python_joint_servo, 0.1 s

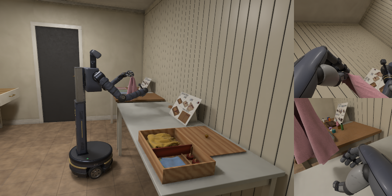R joints 40 22 -16 71 90 -80 -12, 591 -117 166, -36 68 -63, 80 58 17, 49, tips 15 15 124, 21 79 125, 4 79 125, -12 80 122, -28 82 109. L joints 44 25 -18 97 115 -54 -62, 563 46 401, 32 -85 -42, 8 46 -88, 0, tips 14 -42 124, 22 -50 126, 2 -48 126, -13 -47 122, -28 -49 109. Torso joints 714. Base. Camera -378 -2128 605, 47 86 -21, 88 -47 4
right.servo_j([0.702, 0.390, -0.283, 1.235, 1.571, -1.391, -0.207])
right.gripper.move(0.049)
right.move_thumb(0.015, 0.015, 0.124)
right.move_index(0.021, 0.079, 0.125)
right.move_middle(0.004, 0.079, 0.125)
right.move_ring(-0.012, 0.080, 0.122)
right.move_little(-0.028, 0.082, 0.109)
left.servo_j([0.760, 0.434, -0.315, 1.690, 2.000, -0.946, -1.083])
left.gripper.move(0.000)
left.move_thumb(0.014, -0.042, 0.124)
left.move_index(0.022, -0.050, 0.126)
left.move_middle(0.002, -0.048, 0.126)
left.move_ring(-0.013, -0.047, 0.122)
left.move_little(-0.028, -0.049, 0.109)
torso.move(0.714)
base.move(0.000, 0.000, 0.000)

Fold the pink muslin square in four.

left.move_thumb(0.020, -0.079, 0.104)
left.move_index(0.019, -0.028, 0.115)
left.move_middle(0.006, -0.036, 0.119)
left.move_little(-0.028, -0.050, 0.109)
